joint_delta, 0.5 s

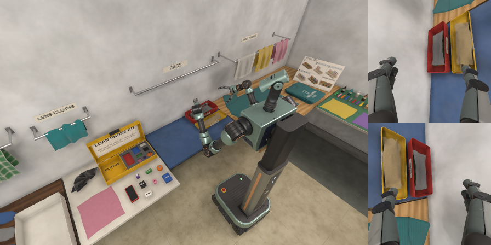R joints 27 4 114 33 -95 1, 608 -142 1053, 60 48 -64, 70 7 71, 126, tips 0 -75 146, 12 74 146, -12 74 146. L joints 20 10 121 40 -90 10, 580 148 1053, 63 -52 -57, -70 -7 -71, 126, tips 0 75 145, 12 -74 146, -12 -74 147. Torso joints 700. Base. Camera -455 886 2072, 63 -36 -69, -51 -86 -3

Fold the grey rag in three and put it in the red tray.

R502512519513484516500t500500500i500500500m500500500 L501526518524494524500t500500500i500500500m500500500 B500500500
